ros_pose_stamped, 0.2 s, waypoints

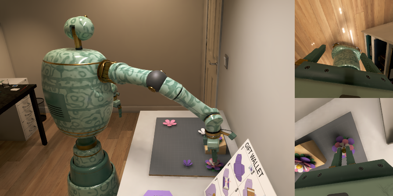R 104 -781 879, 4 -10 -99, -95 -31 0, 14. L 394 120 754, 0 0 -100, 0 -100 0, 110. Base. Camera -833 -1096 1611, 74 54 -40, 57 -82 -5
right_pose: {position: {x: 0.1036, y: -0.7808, z: 0.8794}, orientation: {x: 0.807, y: -0.588, z: 0.045, w: 0.030}}
right_gripper: {position: 0.0140}
left_pose: {position: {x: 0.3935, y: 0.1197, z: 0.7541}, orientation: {x: -1.000, y: 0.000, z: 0.000, w: 0.000}}
left_gripper: {position: 0.1100}
base: {forward: 0.0000, left: 0.0000, turn_left: 0.000}

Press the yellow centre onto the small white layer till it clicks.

right_pose: {position: {x: 0.1038, y: -0.7811, z: 0.8744}, orientation: {x: 0.807, y: -0.588, z: 0.044, w: 0.030}}
right_gripper: {position: 0.0101}
base: {forward: -0.0001, left: 0.0000, turn_left: 0.000}
